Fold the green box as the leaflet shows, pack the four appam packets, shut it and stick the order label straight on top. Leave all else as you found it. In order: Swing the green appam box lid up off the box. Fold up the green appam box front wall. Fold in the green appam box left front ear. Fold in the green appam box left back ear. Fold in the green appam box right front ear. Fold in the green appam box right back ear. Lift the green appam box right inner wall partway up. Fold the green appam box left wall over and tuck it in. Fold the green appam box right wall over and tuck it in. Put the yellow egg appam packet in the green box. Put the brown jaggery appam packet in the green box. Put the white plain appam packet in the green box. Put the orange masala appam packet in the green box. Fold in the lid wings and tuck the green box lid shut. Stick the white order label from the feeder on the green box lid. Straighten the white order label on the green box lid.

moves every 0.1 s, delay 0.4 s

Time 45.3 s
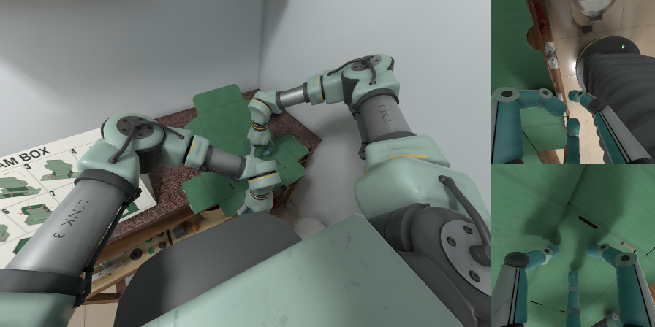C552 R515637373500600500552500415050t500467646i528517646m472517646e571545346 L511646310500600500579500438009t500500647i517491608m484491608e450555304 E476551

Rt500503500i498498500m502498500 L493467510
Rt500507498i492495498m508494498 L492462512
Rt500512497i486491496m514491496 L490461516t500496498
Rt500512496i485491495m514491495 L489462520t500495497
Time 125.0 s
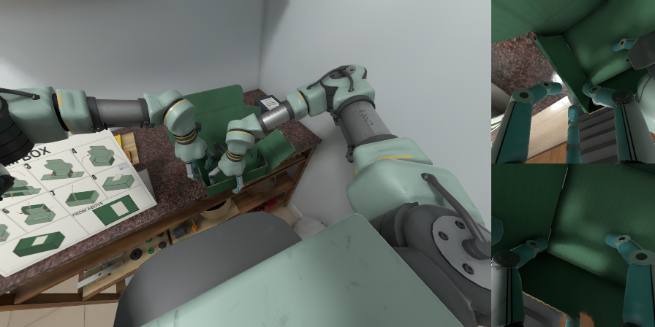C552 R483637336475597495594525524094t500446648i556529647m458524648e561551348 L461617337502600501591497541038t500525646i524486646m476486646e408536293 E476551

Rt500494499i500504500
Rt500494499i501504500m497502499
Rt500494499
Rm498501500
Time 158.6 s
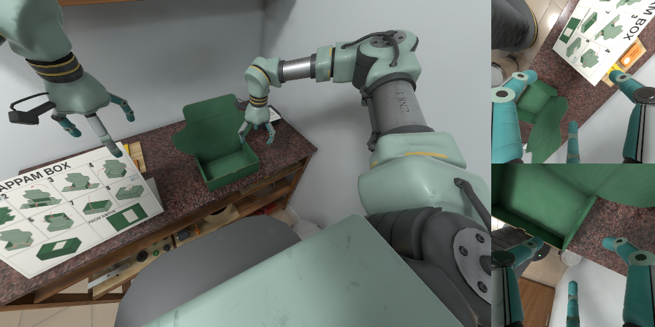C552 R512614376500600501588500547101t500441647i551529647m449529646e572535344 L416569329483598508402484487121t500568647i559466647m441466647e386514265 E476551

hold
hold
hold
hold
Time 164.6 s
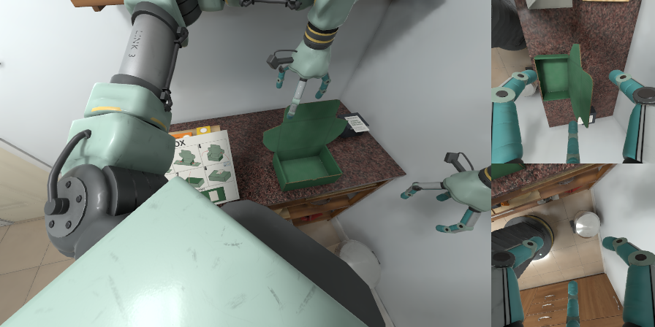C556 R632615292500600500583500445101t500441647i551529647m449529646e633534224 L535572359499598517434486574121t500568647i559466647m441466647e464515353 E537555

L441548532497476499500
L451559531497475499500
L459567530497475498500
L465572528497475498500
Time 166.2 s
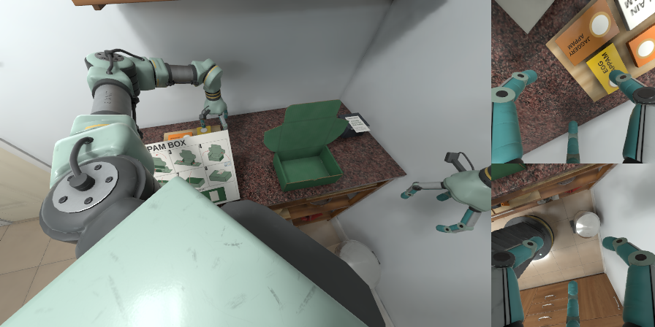C556 R633614292501600500583500445101t500441647i551529647m449529646e634534224 L466636399499600501400499490121t500568647i559466647m441466647e419554350 E537555

hold
hold
hold
hold
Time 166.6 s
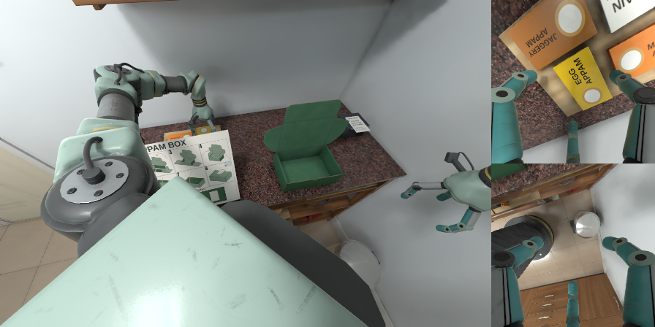C556 R633614292501600500583499445101t500441647i551529647m449529646e634534224 L451649406500600499402500479121t500568647i559466647m441466647e420560350 E537555

hold
L500499499
L500502500
L500507502
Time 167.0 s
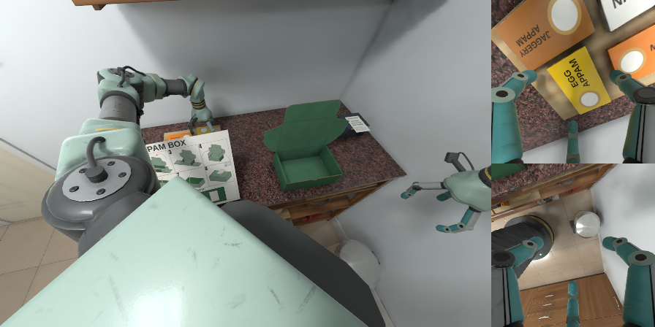C556 R633614292501600500583500445101t500441647i551529647m449529646e634534224 L449651407500600500402500479121t500568647i559466647m441466647e420561350 E537555

L500512504500499500500
L499515505
L500515504
L499512502
L500509500
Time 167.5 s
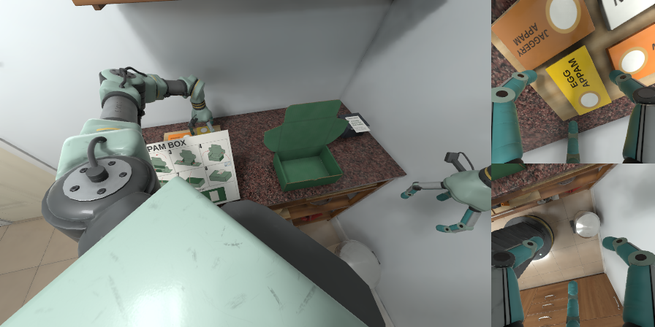C556 R633614292501600500583499445101t500441647i551529647m449529646e634534224 L449653407500600500402500479121t500568647i559466647m441466647e420562350 E537555

hold
hold
hold
hold
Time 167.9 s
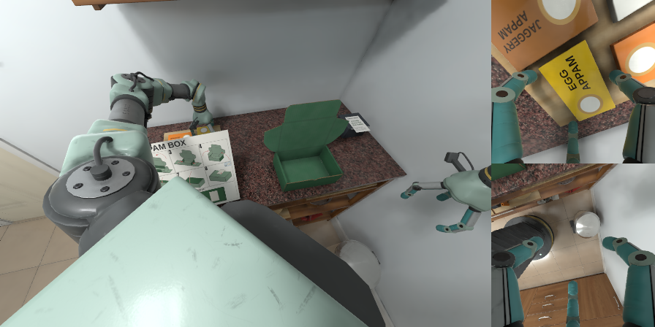C556 R633614292501600500583499445101t500441647i551529647m449529646e634534224 L449658409500600500402500478121t500568647i559466647m441466647e424565351 E537555

hold
L501498498
L502497497
hold
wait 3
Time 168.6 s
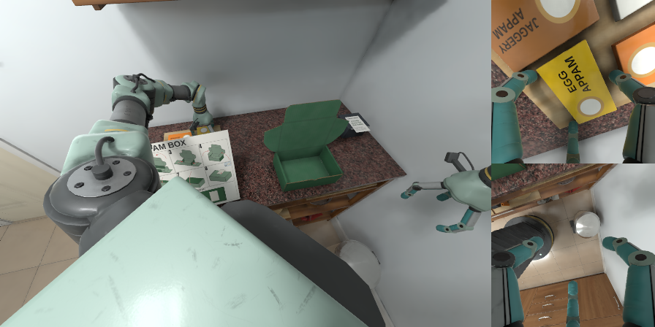C556 R633614292501600500583500445101t500441647i551529647m449529646e634534224 L449659409500600500402500478121t500568647i559466647m441466647e425566351 E537555

Lt500495500i496503500m505503500
L500499498
Li496502500
L500500498t500498500i496502500m505503500
Li495502500m505503500
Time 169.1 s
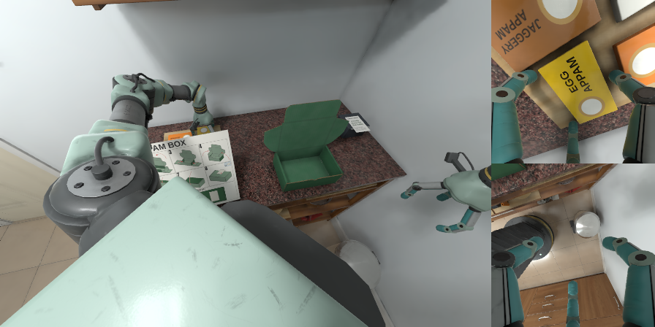C556 R633614292501600500583499445101t500441647i551529647m449529646e634534224 L449659409500600500402500478120t500568647i559466647m441466647e424566351 E537555

L501500499t500498500i496503500m505503500
L500500499t500497500i496503500m505503500
Lt500496500i496503500m505503500
L500500498t500496500i495502500m505503500
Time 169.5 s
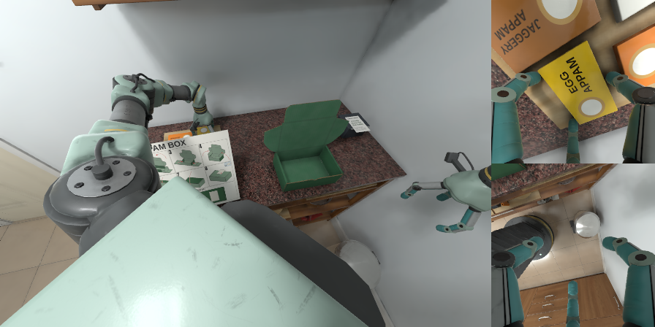C556 R633614292501600500583499445101t500441647i551529647m449529646e634534224 L449659408500600500402500478108t500563647i554469647m447469646e424566351 E537555

L500498498t500501500i495502500
L500489498i495503500m505503500
L502476497500501500500i500501500
L514459495500506500500m504503500
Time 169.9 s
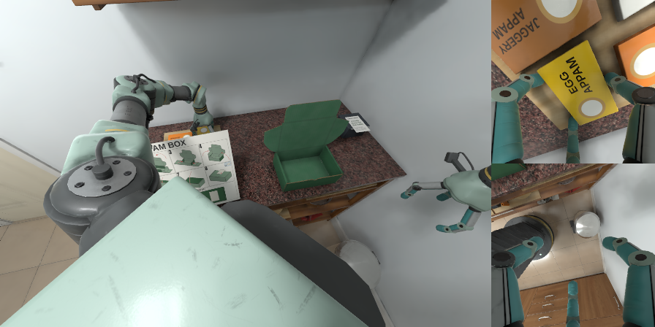C556 R633614292501600500583500445101t500441647i551529647m449529646e634534224 L449660409500600500402500478099t500561646i549472646m452472646e425567351 E537555

L528447491500512500500m504503500e496470502
L544442486500519500500t500492500i494503500m504503500
L554442482500523500500t500486500i486507499m510506499
L559444477500526500500t500492500i495502500m504503500
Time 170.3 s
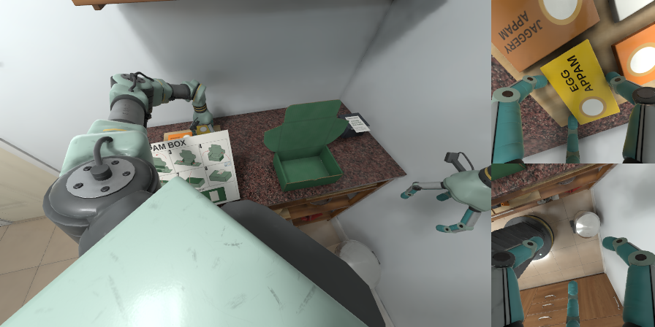C556 R633614292501600500583499445101t500441647i551529647m449529646e634534224 L450656408500600500402500478095t500563646i546474646m456474646e424565351 E537555

L559444473500527500500t500496500i496503500m504502500
L555444468500527500500t500495500i496503500m504502500
L552443463500527500500t500495500i496503500m504502500
L550443460500527500500t500495500i496502500m504502500
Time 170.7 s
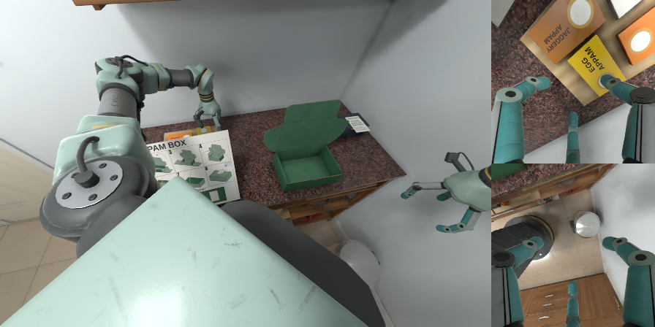C556 R633614292501600500583500445101t500441647i551529647m449529646e634534224 L463639405500600500400500498077t500553647i538478646m463479646e422556351 E537555

L549443458500527500500t500495500i496502500m504502500
L549444456500527500500t500495500i496502500m504502500
L549447453500528500500t500495500i496502500m503502500e526469506
L548456446499528501500t500495500i496502500m503502500e528472506
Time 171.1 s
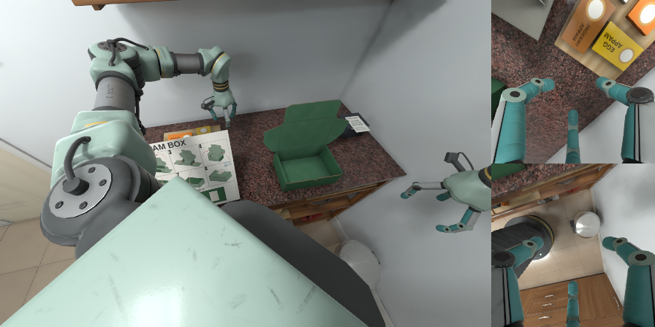C556 R633614292501600500583499445101t500441647i551529647m449529646e634534224 L480622395500600500404500527068t500547647i535480646m467481646e425548352 E537555

L546467439499528501500t500495500i496502500m503502500
L543480433499527501500t500495500i496502500m503502500
L541489428500527500500t500495500i496502500m503502500
L540496426500527500500t500495500i496502500m503502500
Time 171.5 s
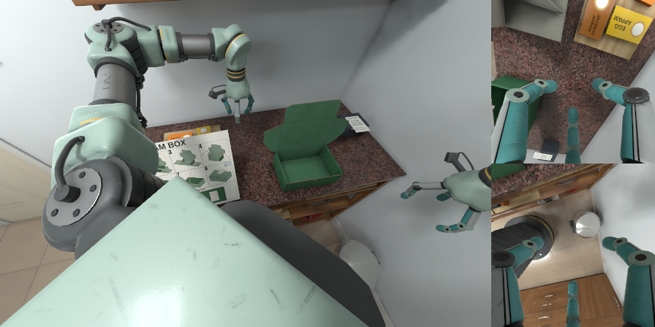C556 R633614292501600500583500445101t500441647i551529647m449529646e634534224 L496606382501600501416500554057t500541647i531482646m471483646e429540354 E537555

L542501427500527499500t500495500i496502500m503502500
L548511438499525500500t500495500i496502500m503502500
L555523452499522500500t500495500i496502500m503502500
L560536472499518500500t500495500i497502500m503502500e571517505
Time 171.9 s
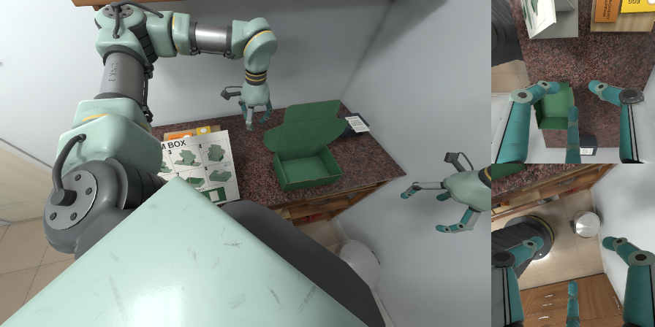C556 R633614292501600500583500445101t500441647i551529647m449529646e634534224 L509599362500600501435499576047t500535647i526485646m475485646e438534356 E537555

L563544489499514499500t500495500i497503500m503502500
L564549501499512499500t500495500i497503500m503502500
L564551507500510499500t500495500i496502500m503502500
L563552509500510499500t500495500i496502500m503502500
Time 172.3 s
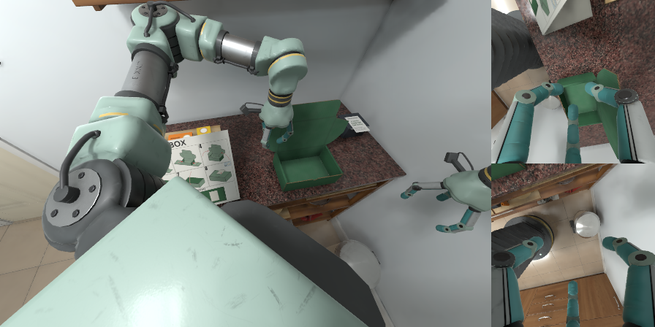C556 R633614292501600500583500445101t500441647i551529647m449529646e634534224 L525603344499600501457499591037t500529647i522487646m478488646e454534359 E537555

L563552510501509499500t500495500i496502500m503502500
L563553510501509499500t500495500i496502500m503502500
L560550509501509499500t500495500i496502500m504502500
L543537507t500495500i496502500
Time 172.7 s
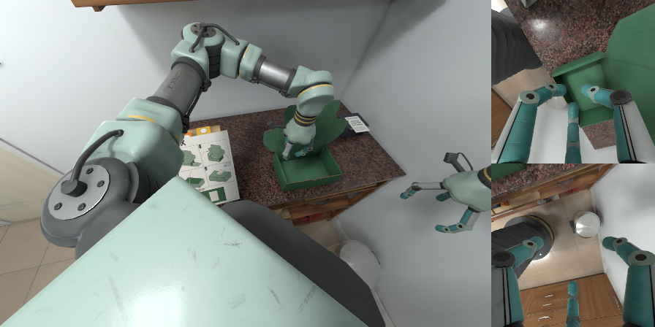C556 R633615292501600500583500445101t500441647i551529647m449529646e634534224 L545619343499600499470500595027t500523647i518490646m482490646e475542358 E537555

L524520504t500495500i496502500m504502500
L508507503t500495500i496502500m504502500
Lt500495500i496503500
Lt500495500i496503500m504502500
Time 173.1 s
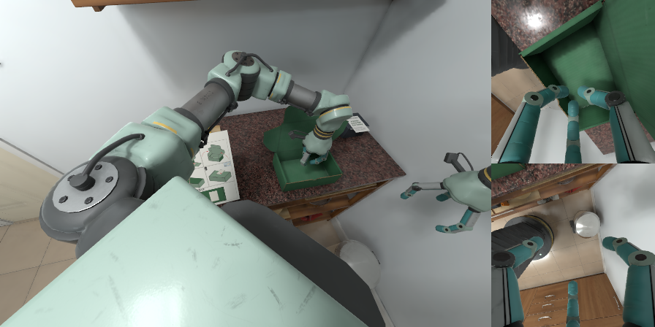C556 R633615292501600500583500445101t500441647i551529647m449529646e634534224 L565635346499600499480500598016t500516647i513492646m485492646e495554353 E537555

Lt500495500i496503500m504502500
Lt500495500i495502500m504502500
Li496502500m504502500
L498499500m504503500
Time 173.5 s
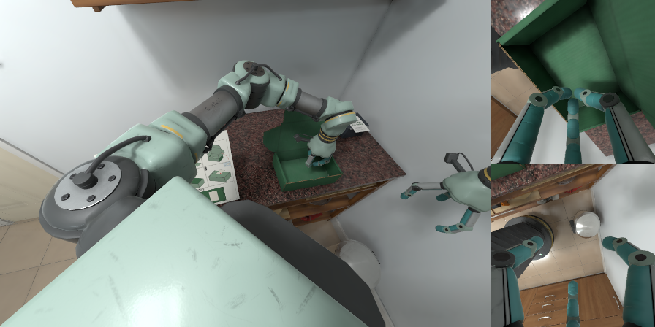C556 R632615292501600500583500445101t500441647i551529647m449529646e633534224 L569639347500600500482500598006t500510647i509495647m489494646e501558350 E537555

L497499501t500495498i495504497m504502498
L497499501t500494497i493505496m505503497
hold
Lt500494497i493505496m505503497
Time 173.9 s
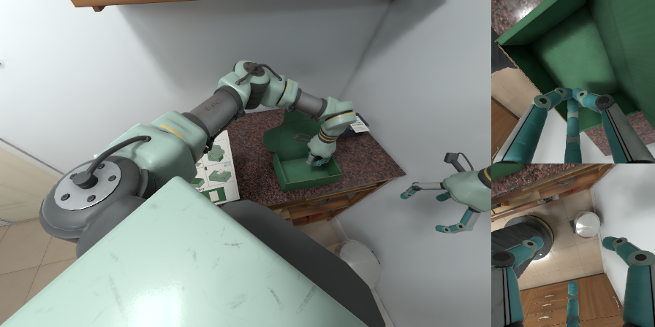C556 R633615292500600500583500445101t500441647i551529647m449529646e633534224 L569639347500600500481500598000t500507648i507496648m492495647e501558350 E537555

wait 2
L479483496500497500500t500501499i498501498m500500499
L460466493500495500500t500526504i521488504m479488504
L443452491500492500500t500550502i542476502m461478503
L436446490500491500500t500551500i545474500m454474500
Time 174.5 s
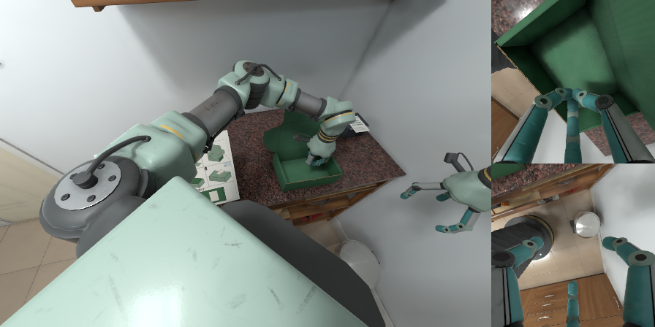C556 R633615292501600500583500445101t500441647i551529647m449529646e634534224 L568639348500600500481500598000t500506648i506496648m493496647e501558350 E537555

L434445489500490500500t500535496i536480495m465480496
L434445489499490500500t500518496
L434445489499490501500
L434446492499490501500
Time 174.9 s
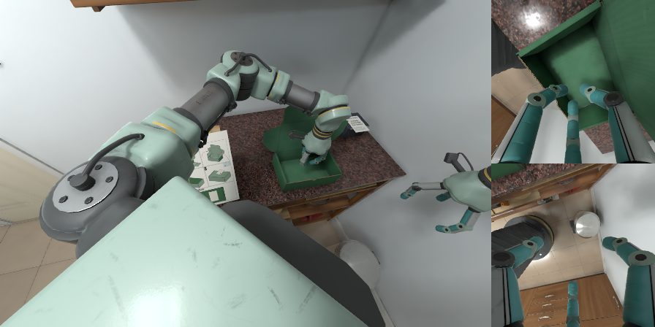C556 R632615292500600500583500445101t500441647i551529647m449529646e633534224 L560632346500600500477500597041t500531651i523486651m476486651e492552354 E537555

L434451504500487501500
L435459519500483501500
L441471539499479500500
L447482554499476500500e444494492
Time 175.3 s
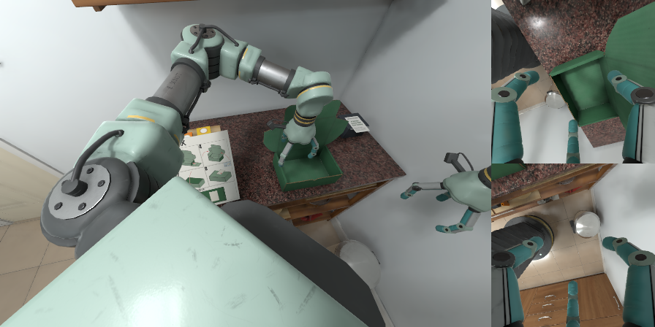C556 R633615292501600500583500445101t500441647i551529647m449529646e634534224 L540615343501600500467500594118t500568647i558467647m442467647e473542359 E537555

L452491565499475500500
L455497569500474501500
L455504569500473501500
L454512566501472501500
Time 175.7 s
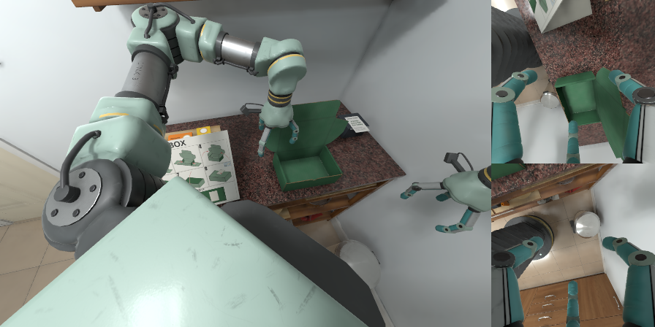C556 R633615292500600500583500445101t500441647i551529647m449529646e634534224 L521602347500600501452500588120t500568647i559466647m441466647e451535358 E537555

L452524559501471500500
L450535552501470500500
L449544546501469500500
L449549543501469501500
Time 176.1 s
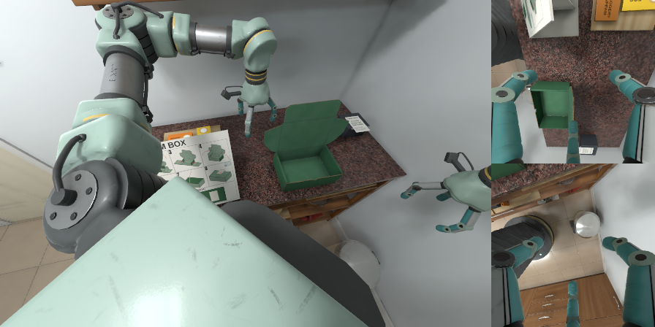C556 R633614292501600500583500445101t500441647i551529647m449529646e634534224 L507600368500600499430501571120t500568647i559466647m441466647e437535356 E537555

L449552541500469501500
L449552539500469500500e494524498
L446551535501470500500
L442549532501471500500
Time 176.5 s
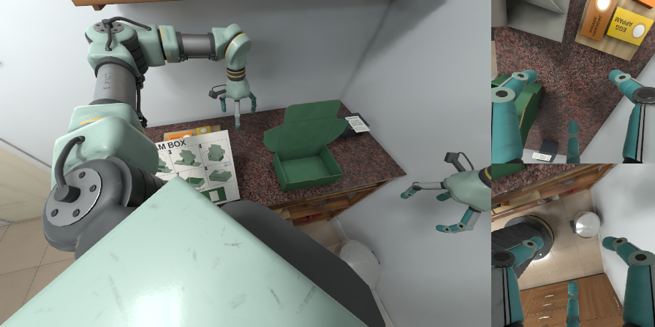C556 R633614292501600500583500445101t500441647i551529647m449529646e634534224 L492609386501600500411501546120t500568647i559466646m441466647e429541354 E537555

L438546527501473500500
L436544522501476500500
L442545516501480500500
L453545511501484501500
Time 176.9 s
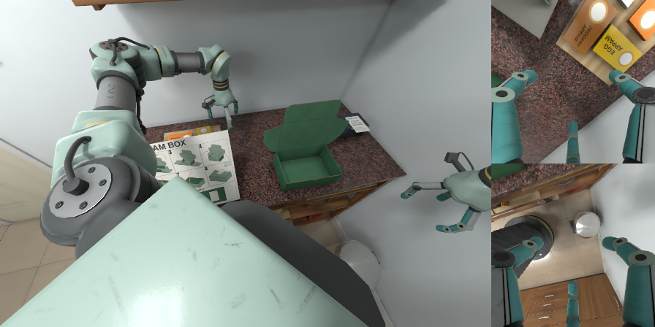C556 R633614292501600500583500445101t500441647i551529647m449529646e634534224 L476626399500600499401500514120t500568647i559466646m441466647e425549353 E537555

L470534506
hold
hold
hold
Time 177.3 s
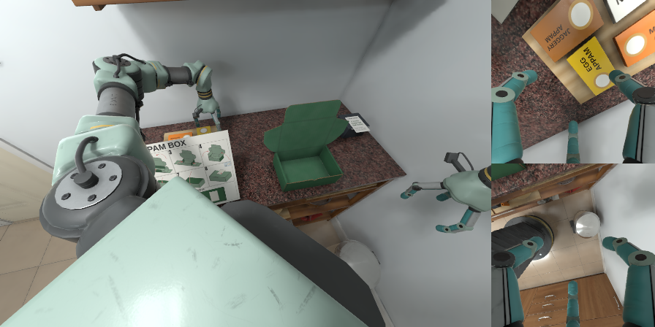C556 R633614292501600500583500445101t500441647i551529647m449529646e634534224 L457641407501600499401500486120t500568647i559466646m441466647e421556351 E537555

hold
hold
hold
hold
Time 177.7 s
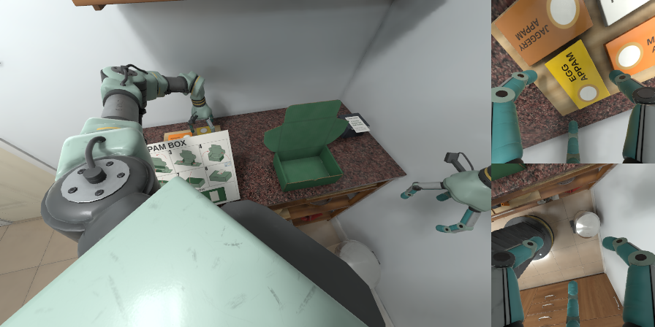C556 R633614292501600500583500445101t500441647i551529647m449529646e634534224 L449650409500600500402500478120t500568647i559466646m441466647e422561350 E537555

L501498497
hold
hold
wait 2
L500507498500498500500
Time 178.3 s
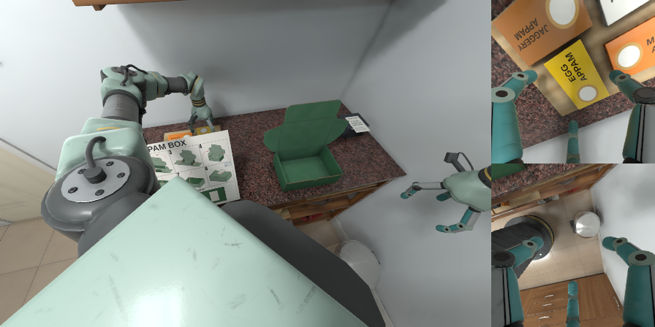C556 R633614292501600500583499445101t500441647i551529647m449529646e634534224 L449650409500600500402500478120t500568647i559466646m441466647e422561350 E537555

L500516498500497500500
L501522498500497500500
L501521498
L500519498501498500500
L500515498
